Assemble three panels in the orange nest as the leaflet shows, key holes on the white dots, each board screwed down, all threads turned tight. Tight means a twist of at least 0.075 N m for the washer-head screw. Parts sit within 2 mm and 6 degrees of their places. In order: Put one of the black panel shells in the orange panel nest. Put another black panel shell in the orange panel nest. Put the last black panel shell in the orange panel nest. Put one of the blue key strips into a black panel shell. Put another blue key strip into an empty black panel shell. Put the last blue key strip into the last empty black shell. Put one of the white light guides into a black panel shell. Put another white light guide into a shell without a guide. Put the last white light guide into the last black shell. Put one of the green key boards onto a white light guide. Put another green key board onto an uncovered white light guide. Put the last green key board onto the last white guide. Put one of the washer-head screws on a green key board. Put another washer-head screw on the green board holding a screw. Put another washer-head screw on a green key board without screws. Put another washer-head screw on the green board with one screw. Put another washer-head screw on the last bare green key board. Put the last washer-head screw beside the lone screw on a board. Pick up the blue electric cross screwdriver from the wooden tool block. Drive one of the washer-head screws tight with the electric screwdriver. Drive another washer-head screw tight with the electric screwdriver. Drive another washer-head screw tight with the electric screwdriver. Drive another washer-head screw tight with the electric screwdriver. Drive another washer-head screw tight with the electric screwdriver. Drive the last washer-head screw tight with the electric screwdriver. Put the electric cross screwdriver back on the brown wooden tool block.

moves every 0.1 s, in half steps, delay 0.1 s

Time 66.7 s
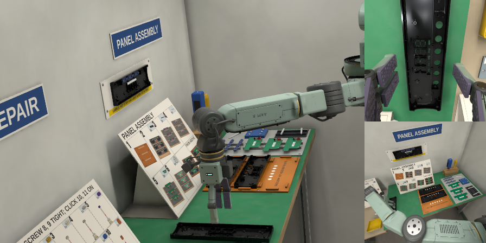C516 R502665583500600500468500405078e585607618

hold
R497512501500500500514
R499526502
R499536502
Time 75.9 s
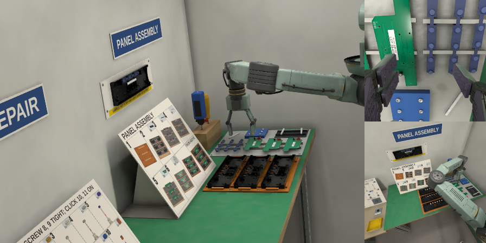C516 R534668767501600499405501532078e549599680

hold
R498500499
R498500499
R500502500502500501460
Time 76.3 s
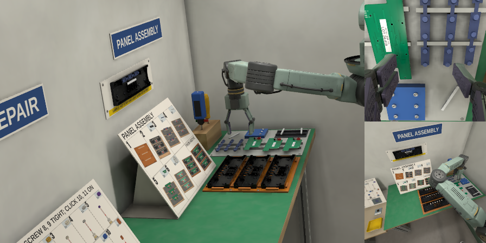C516 R534668769500600500405500532078e549599680

R500506500500500500460
R500508500500500500460
R500510500500500500460
R503512499500500500460
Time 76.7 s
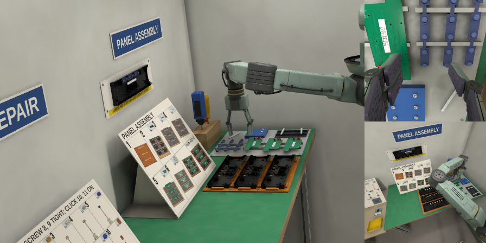C516 R534669769500600500405500532057e549600680

R502512501500500500468
R500510500
R500508500
R500508500
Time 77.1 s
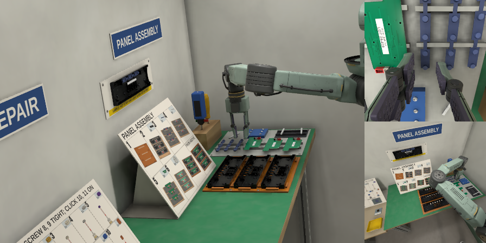C516 R534672769500600500405500532022e549601680

R500510500
R500510500
R502508501
R502508501
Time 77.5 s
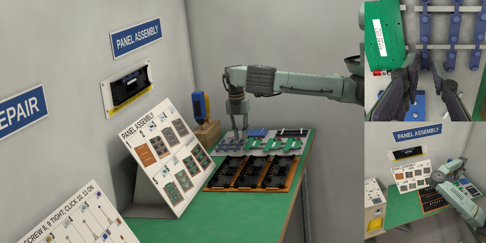C516 R534674769500600500405500532021e548601681

R500508500
R500508500
hold
hold
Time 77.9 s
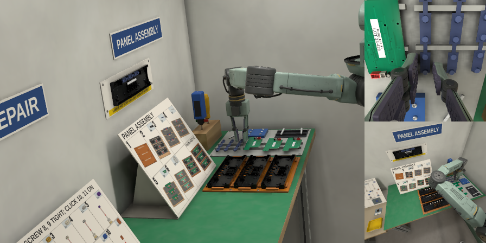C516 R534675769500600500405500532021e548602681

hold
R500500500500500500489
hold
hold
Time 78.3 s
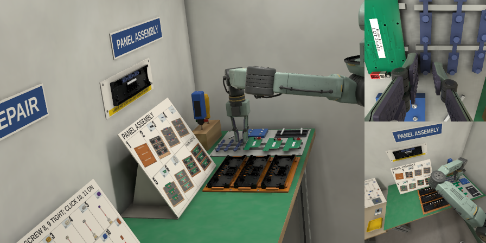C516 R534675769500600500405500532015e548602681

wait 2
R500500500500500500496
R500500500500500500505
hold
R500490500
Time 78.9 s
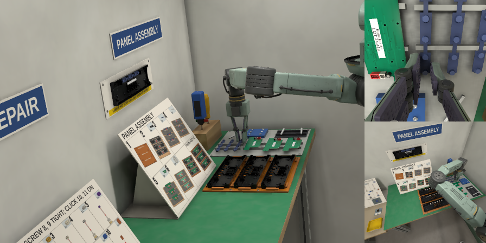C516 R534675769500600500405500532014e548602681

R500472500
R494462481
R483466449503500499500
R474476422505500498500
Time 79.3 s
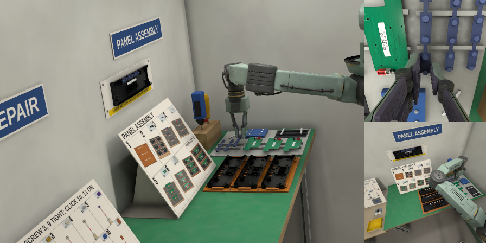C516 R533669764500600501405500532014e550599676

R469490409505500498500
R470498407504500497500
R469500404504500497500
R467500404505500498500
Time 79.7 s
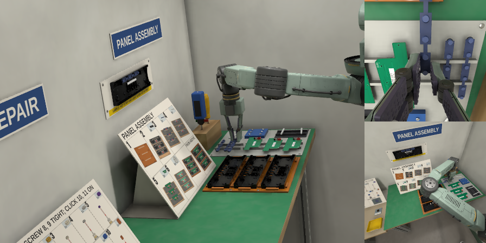C516 R526667744501600505405500532014e555600656

R467500404505500498500
R467500404505500498500
R467500404504500497500
R469500409504500497500
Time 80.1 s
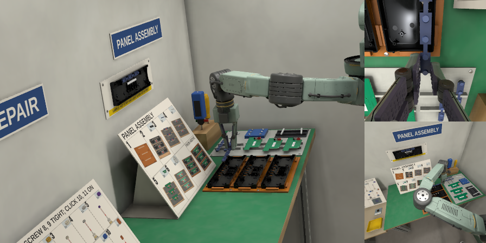C516 R520667726503600509405500532014e562602643

R470500412504500497500
R477500429503500499500
R482500446503498499500
R488500470
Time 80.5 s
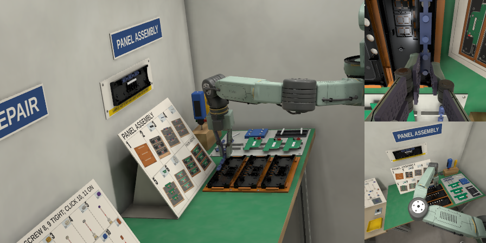C516 R514667708504599512405500531014e570606631

R495500488500500500500
hold
hold
hold
hold
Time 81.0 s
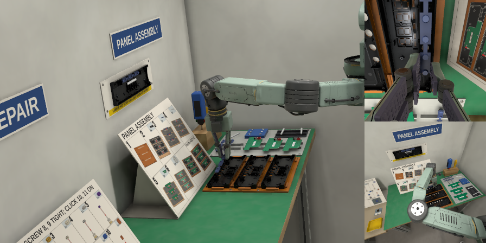C516 R514667706504599513405500531014e571606631

R502508501
R502516501501500503500
R500520500
R498516499
R500514500
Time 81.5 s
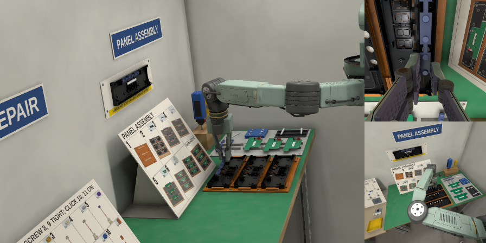C516 R514670706503599513405499531014e571608630

R500512500
R500508500
hold
hold
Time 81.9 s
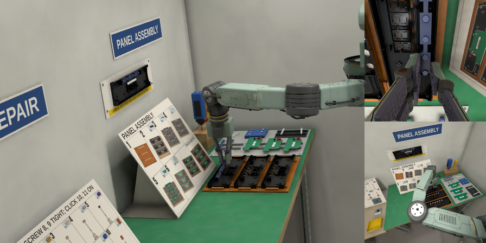C516 R514672706503599513405499531014e571608630

hold
R500500500500500500510
R500500500500500500504
hold
hold
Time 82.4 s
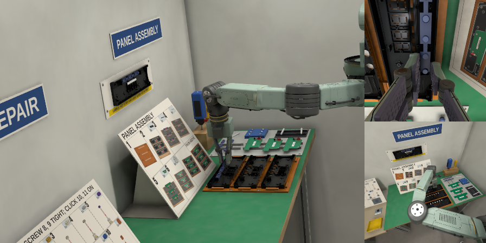C516 R514672706503599513405499531018e571608630

hold
hold
R500488500
R500468500
R501466503
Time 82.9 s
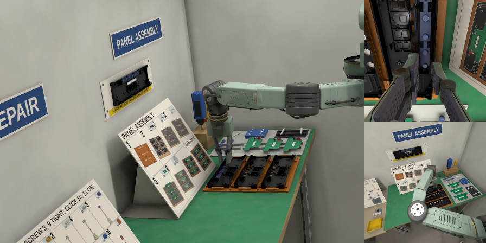C516 R514669706503599513405499531018e571607630

R502482510
R507496535497500501500
R513498573495500502500
R518496600495500502500
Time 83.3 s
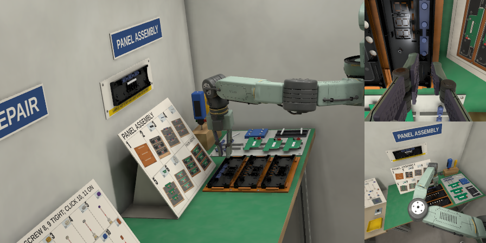C516 R515667714502599511405499531018e568604635

R520500613495500502500
R520502613495500502500
R520502613495500502500
R520502613493500501500
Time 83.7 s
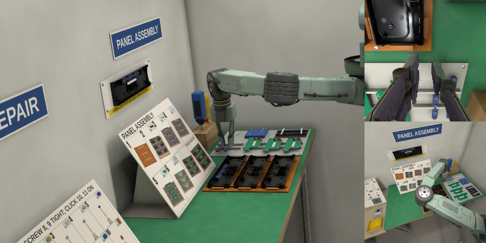C516 R519667738501600507405499531018e557602652

R521502615493500501500
R519502610495500502500
R520502608496500503500
R518502591496500503500
